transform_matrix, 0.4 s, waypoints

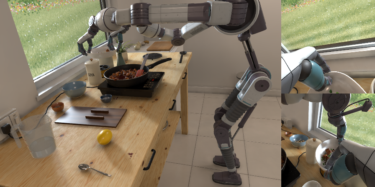R 836 40 1071, -7 34 -94, 92 38 8, 5, tips 21 50 152, 28 70 154, 6 80 154. L 1045 103 1070, 8 -24 -97, -93 -38 2, 0, tips 21 -51 152, 29 -72 154, 6 -70 154. Base. Camera 122 1514 1461, 32 -84 -43, -95 -31 -10
right matrix: -0.386 0.920 -0.067 0.836 0.857 0.385 0.343 0.040 0.342 0.075 -0.937 1.071; gripper: 0.005; thumb: 0.021 0.050 0.152; index: 0.028 0.070 0.154; middle: 0.006 0.080 0.154
left matrix: 0.370 -0.926 0.081 1.045 -0.894 -0.378 -0.241 0.103 0.253 0.016 -0.967 1.070; gripper: 0.000; thumb: 0.021 -0.051 0.152; index: 0.029 -0.072 0.154; middle: 0.006 -0.070 0.154
base: 0.000 0.000 0.000

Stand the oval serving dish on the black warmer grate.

right matrix: -0.380 0.923 -0.061 0.860 0.860 0.377 0.344 0.052 0.341 0.079 -0.937 1.055; gripper: 0.000; thumb: 0.028 0.074 0.142; index: 0.029 0.054 0.147; middle: 0.006 0.072 0.151
left matrix: 0.372 -0.922 0.106 1.069 -0.892 -0.387 -0.233 0.117 0.256 -0.008 -0.967 1.055; thumb: 0.024 -0.075 0.142; index: 0.029 -0.056 0.148; middle: 0.007 -0.062 0.150
